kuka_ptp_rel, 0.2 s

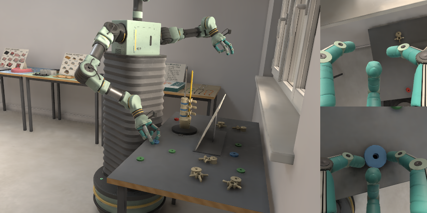R joints 43 47 -92 99 16 -54 -154, 499 -237 1, 63 11 -77, -9 -97 -21, 38, tips 0 -26 134, 29 18 147, 18 -11 95. L joints 120 75 -104 133 107 -114 -129, 447 409 437, 52 28 -81, 69 -70 20, 50, tips 0 34 139, 39 -23 147, 18 11 95. Torso joints 449. Base. Camera 1461 -1083 523, -71 66 -25, 67 74 5

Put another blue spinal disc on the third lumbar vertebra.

R: PTP_REL {A1 0.87, A2 0.68, A3 -0.05, A4 1.71, A5 1.42, A6 -1.23, A7 -0.22}
R: GRIP(34.9)
R: SET_index({index_x 1.6, index_y 0.1, index_z 0.8})
L: GRIP(50.1)
